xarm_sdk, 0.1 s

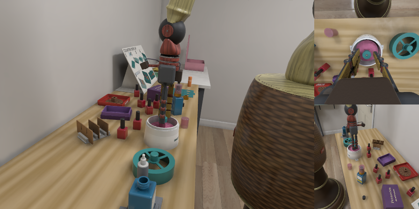R 434 83 105, 1 0 -100, -42 91 0, 46. Base. Camera 93 646 382, 52 -78 -34, -82 -57 7
arm.set_servo_cartesian([433.7, 83.0, 105.4, 180.0, 0.6, -155.3])
arm.set_gripper_position(297)
base.move(0.0, 0.0, 0.0)

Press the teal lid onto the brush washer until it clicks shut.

arm.set_servo_cartesian([433.9, 83.6, 105.3, 180.0, 0.6, -155.3])
base.move(0.0, -0.1, 0.0)
